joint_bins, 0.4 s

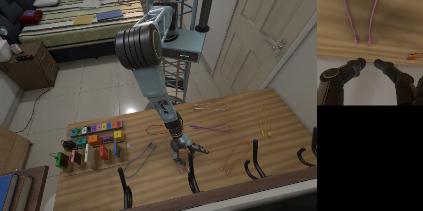R joints -7 71 14 118 164 42 70, 621 296 91, 44 47 -76, -69 73 4, 17, tips 0 -22 176, 30 125 157, 0 19 178, -30 125 157. Torso joints 726. Camera 904 253 1016, -54 -21 -81, -31 95 -4

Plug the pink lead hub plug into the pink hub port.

127 137 127 120 127 129 127 29 128 128 128 128 128 128 128 128 128 128 128 128 128
